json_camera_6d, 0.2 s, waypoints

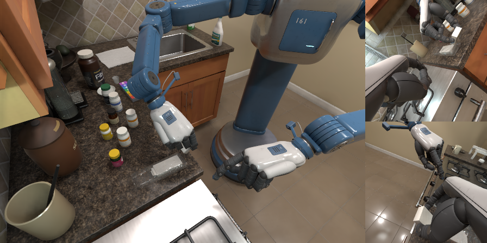R 20 78 720, 25 56 79, 54 60 -60, 23, tips 21 36 176, 21 96 178, 9 64 89, -15 61 79, -31 60 72. L 194 204 596, -30 84 45, 95 21 25, 0, tips 47 -111 134, 41 -156 172, 8 -57 91, -14 -53 83, -31 -53 77. Camera 642, 2 -71 -70
{"right": {"position": [0.020, 0.078, 0.720], "rotation": [0.807, -0.571, 0.151, 0.536, 0.599, -0.595], "gripper": 0.023, "thumb": [0.021, 0.036, 0.176], "index": [0.021, 0.096, 0.178], "middle": [0.009, 0.064, 0.089], "ring": [-0.015, 0.061, 0.079], "little": [-0.031, 0.060, 0.072]}, "left": {"position": [0.194, 0.204, 0.596], "rotation": [-0.114, -0.502, 0.857, 0.947, 0.207, 0.247], "gripper": 0.000, "thumb": [0.047, -0.111, 0.134], "index": [0.041, -0.156, 0.172], "middle": [0.008, -0.057, 0.091], "ring": [-0.014, -0.053, 0.083], "little": [-0.031, -0.053, 0.077]}}

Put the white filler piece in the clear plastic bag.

{"right": {"position": [0.037, 0.096, 0.724], "rotation": [0.809, -0.569, 0.147, 0.528, 0.596, -0.605], "gripper": 0.008, "thumb": [0.023, 0.056, 0.171], "index": [0.024, 0.077, 0.173], "middle": [0.009, 0.064, 0.089], "ring": [-0.015, 0.061, 0.079], "little": [-0.031, 0.060, 0.072]}, "left": {"position": [0.193, 0.206, 0.602], "rotation": [-0.087, -0.500, 0.862, 0.944, 0.235, 0.231], "gripper": 0.000, "thumb": [0.047, -0.111, 0.134], "index": [0.041, -0.156, 0.172], "middle": [0.007, -0.056, 0.092], "ring": [-0.014, -0.053, 0.083], "little": [-0.031, -0.053, 0.078]}}
